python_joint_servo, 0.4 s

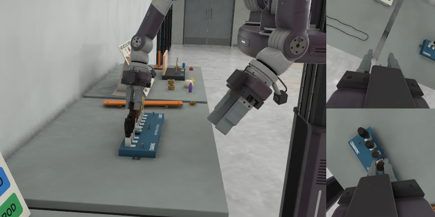R joints -22 75 -3 82 -131 -20 86, 513 58 128, 9 32 -94, 94 -33 -2, 22. L joints 78 33 33 117 -60 -40 -4, 252 483 230, 60 15 -78, 26 -97 1, 46. Torso joints 890. Base. Camera 327 1191 474, 7 -95 -29, -100 -8 3
right.servo_j([-0.383, 1.312, -0.048, 1.425, -2.283, -0.353, 1.492])
right.gripper.move(0.022)
left.servo_j([1.357, 0.571, 0.583, 2.047, -1.040, -0.700, -0.074])
left.gripper.move(0.046)
torso.move(0.890)
base.move(0.000, 0.000, 0.000)

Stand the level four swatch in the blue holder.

right.servo_j([-0.383, 1.318, -0.036, 1.417, -2.232, -0.339, 1.447])
right.gripper.move(0.012)
